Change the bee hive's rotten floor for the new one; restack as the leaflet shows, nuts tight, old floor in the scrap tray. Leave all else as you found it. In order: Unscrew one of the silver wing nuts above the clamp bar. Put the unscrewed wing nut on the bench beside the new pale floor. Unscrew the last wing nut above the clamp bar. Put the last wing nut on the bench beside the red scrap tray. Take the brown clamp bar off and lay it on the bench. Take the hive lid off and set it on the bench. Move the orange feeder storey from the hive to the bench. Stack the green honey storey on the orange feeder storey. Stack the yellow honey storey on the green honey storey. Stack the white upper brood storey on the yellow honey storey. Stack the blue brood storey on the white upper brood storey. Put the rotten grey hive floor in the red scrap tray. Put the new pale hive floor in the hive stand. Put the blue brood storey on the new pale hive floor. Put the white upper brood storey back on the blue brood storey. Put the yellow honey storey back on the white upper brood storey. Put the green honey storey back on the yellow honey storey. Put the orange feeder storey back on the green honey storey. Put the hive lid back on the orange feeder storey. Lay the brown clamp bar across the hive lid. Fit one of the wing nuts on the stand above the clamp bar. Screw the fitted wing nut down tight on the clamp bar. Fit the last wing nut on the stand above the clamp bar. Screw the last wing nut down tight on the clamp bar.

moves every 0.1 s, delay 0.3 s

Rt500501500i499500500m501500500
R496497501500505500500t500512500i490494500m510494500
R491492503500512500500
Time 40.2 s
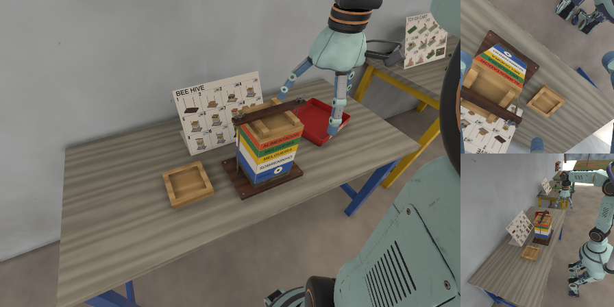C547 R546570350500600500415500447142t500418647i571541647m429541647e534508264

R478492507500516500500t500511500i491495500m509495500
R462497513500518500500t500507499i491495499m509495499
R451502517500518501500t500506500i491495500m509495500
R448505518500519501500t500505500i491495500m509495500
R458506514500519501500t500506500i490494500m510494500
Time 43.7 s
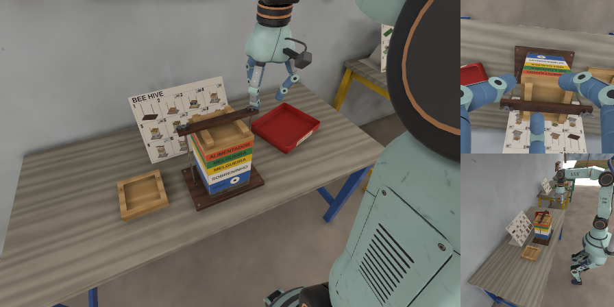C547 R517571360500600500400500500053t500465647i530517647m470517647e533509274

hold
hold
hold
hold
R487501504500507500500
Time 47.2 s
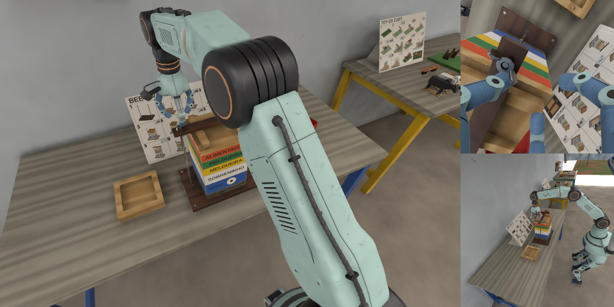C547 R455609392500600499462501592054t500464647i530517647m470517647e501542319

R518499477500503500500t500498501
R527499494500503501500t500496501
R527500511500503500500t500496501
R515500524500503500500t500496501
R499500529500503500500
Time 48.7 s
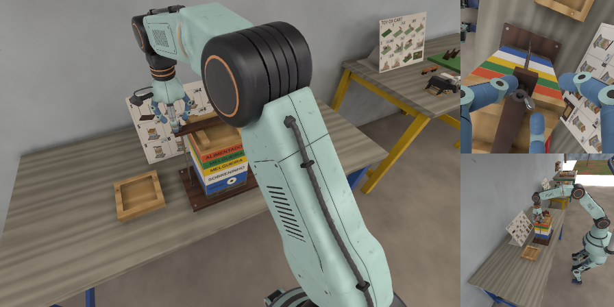C547 R459609384500600500478500597052t500467646i530517647m470517647e506532312

R481500518500503500500
R473500504500502500500t500504499
R475500486500503501500t500504499
R487500473501503500500
R506500472501503500500t500499500
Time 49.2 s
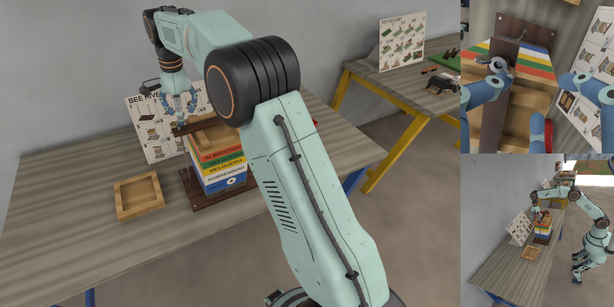C547 R456609393500600499483501598054t500464647i530517647m470517647e502541319

R521500480500503500500
R528500499499503500500t500497501
R524499516500503500500t500497501
R509500526500503500500t500498501
R493500526500503500500
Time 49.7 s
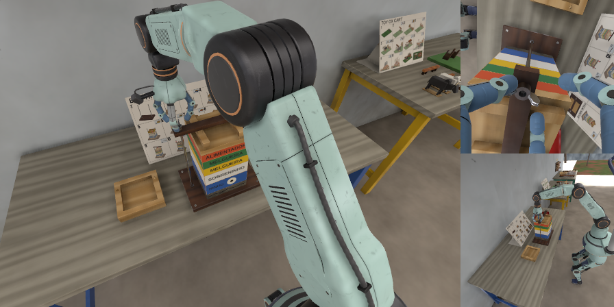C547 R461609384500600500488500599053t500466646i530517647m470517647e507532312

R479501515500503500500
R472500501500503500500t500504499
R477500484500503500500t500503499
R490500472501503500500
R510500473501503500500
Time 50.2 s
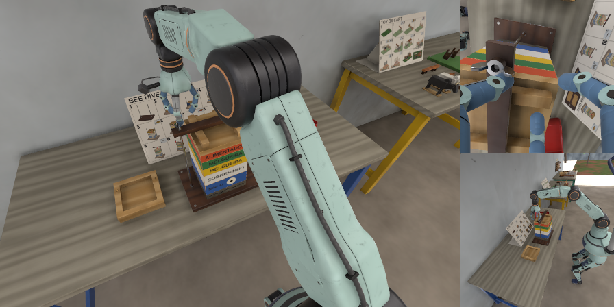C547 R457609393500600499494501600053t500465647i530517647m470517647e502541319

R524499483500503500500
R527499502500503500500t500497501
R522500518500503500500
R507500526499503500500
R490500526500502500500
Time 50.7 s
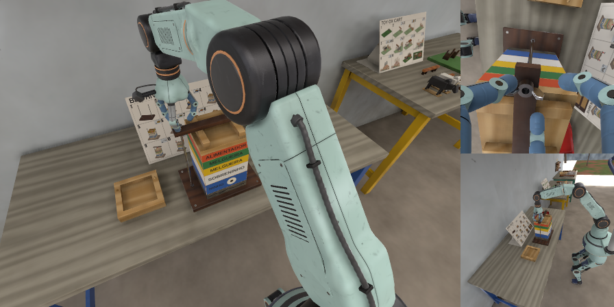C547 R462608384500600500499500600053t500465646i530517647m470517647e508531312

R477501513500502500500
R472500497500503500500t500505499
R479500482501503500500
R493500472501503500500
R510499475500503500500
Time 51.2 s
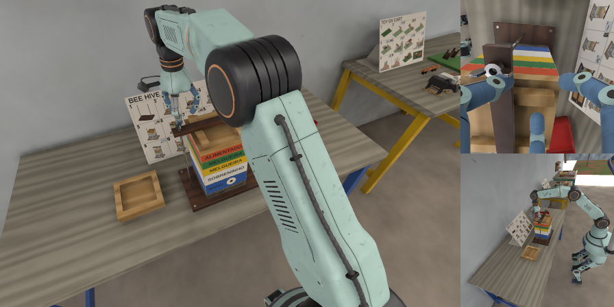C547 R457608392500600499504501600053t500466646i530517647m470517647e503540318

R520500483500503500500t500497501
R512502487t500496501
R499504487
R495503491
Rt500500499
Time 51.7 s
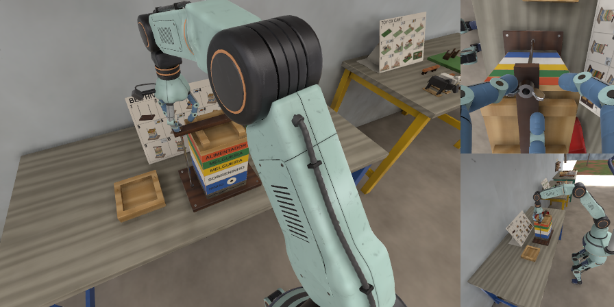C547 R460609382500600500509500600053t500466647i530517647m470517647e507530310

R500500500t500501500
hold
Rt500504500i495497500m505497500
Rt500505500
Rt500505500
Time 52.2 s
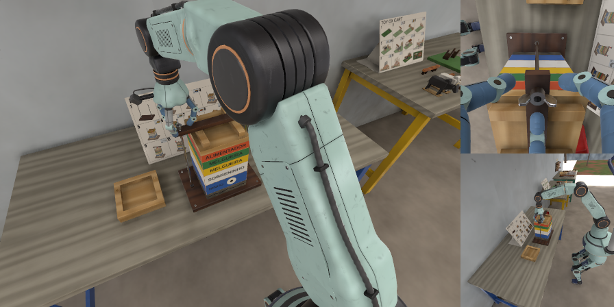C547 R459609379500600500509500600053t500465647i530517647m470517647e507530309

R500500501499501500500t500505500i495497500m505497500
Rt500505500i495497500m505497500
Rt500505500i495497500m505497500
Rt500505500i495497500m505497500
Rt500505500i495497500m505497500
